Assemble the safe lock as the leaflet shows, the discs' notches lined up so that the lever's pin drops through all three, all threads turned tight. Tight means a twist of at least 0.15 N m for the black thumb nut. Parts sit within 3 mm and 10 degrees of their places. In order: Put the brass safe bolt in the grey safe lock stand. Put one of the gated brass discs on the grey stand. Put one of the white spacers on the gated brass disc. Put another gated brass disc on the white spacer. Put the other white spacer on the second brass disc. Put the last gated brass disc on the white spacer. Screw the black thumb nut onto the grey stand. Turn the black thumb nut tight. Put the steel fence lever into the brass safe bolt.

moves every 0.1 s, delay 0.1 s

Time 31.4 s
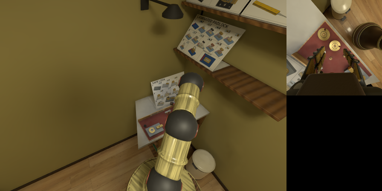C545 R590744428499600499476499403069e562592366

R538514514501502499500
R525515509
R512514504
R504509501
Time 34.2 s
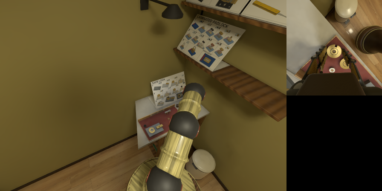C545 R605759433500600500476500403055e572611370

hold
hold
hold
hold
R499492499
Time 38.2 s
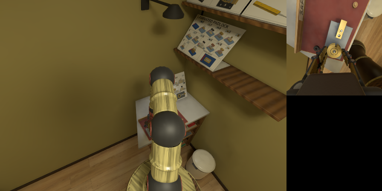C545 R529749402500600500573500431054e528583363

R500506499
R500503499
hold
hold
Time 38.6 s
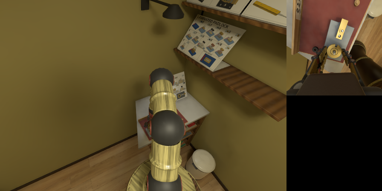C545 R529752402500600500573500431054e528585364

R500499498500500500512
hold
hold
hold
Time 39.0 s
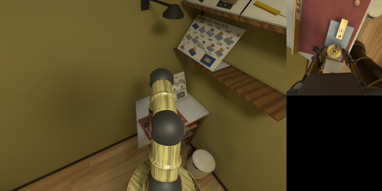C545 R529752402500600500573500431055e528585364

hold
hold
R500494499
R500488499
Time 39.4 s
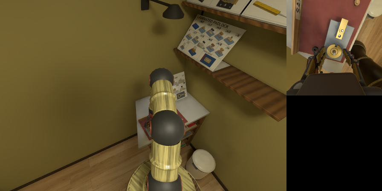C545 R529753402500600500573500431066e528585364

R503483501500500500474
R507483503
R517485510
R529489519
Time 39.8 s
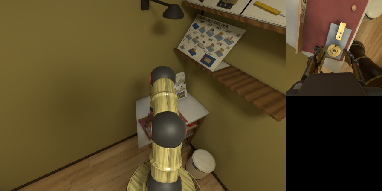C545 R531746404500600500573500431066e529581362

R537492527500499500500
R541495529
R542496529500499499500
R541497529500499499500
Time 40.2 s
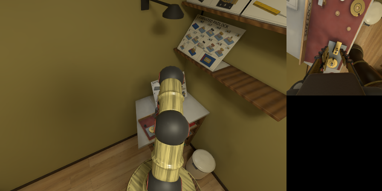C545 R547744415499600500573500432040e538582364

R541498529501498499500
R541499528
R541500529501499500500
R541502529
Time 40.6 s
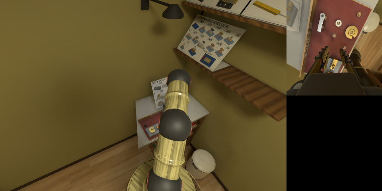C545 R565744428500600499575500434040e548589368

R540507527500499499500
R536511524
R526513518501499499500
R515513510
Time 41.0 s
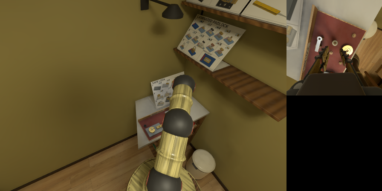C545 R581748440500600499576499435040e557600372

R506511503
R501507500
R500502499
R500500499
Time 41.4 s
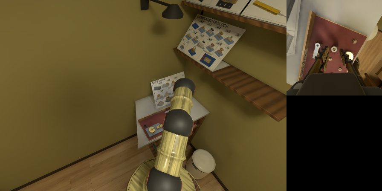C545 R584753442500600499576500435040e560607374

R500500499
Re501501505
hold
R500498498
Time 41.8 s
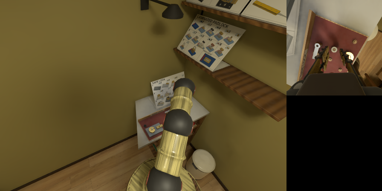C545 R584754442500600500576500435040e560607375

hold
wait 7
R500503499
R500508499
R500510498
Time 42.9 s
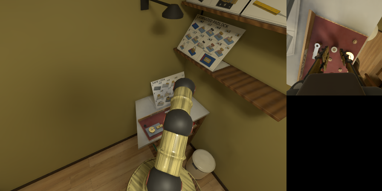C545 R584754442500600500576500435040e560607375

R500508498
R500504498
hold
hold
